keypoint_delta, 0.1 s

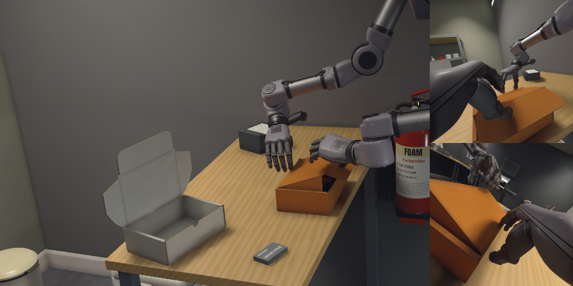R 149 743 1794, 9 92 -39, -19 -37 -91, 61, tips 15 9 125, 24 85 125, 5 85 125, -14 85 122, -36 85 109. L 256 670 1657, -10 71 70, 73 53 -43, 51, tips 15 -14 124, 23 -79 126, 5 -79 125, -14 -79 122, -35 -80 109. Base. Camera 1665, -4 34 94, 99 11 0

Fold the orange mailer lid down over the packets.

R500501501499498496497502505t500500500i500500501m500500500r500500500l500500500 L500497500497498502503502498t500500500i500500500m500500500r500500500l500500500
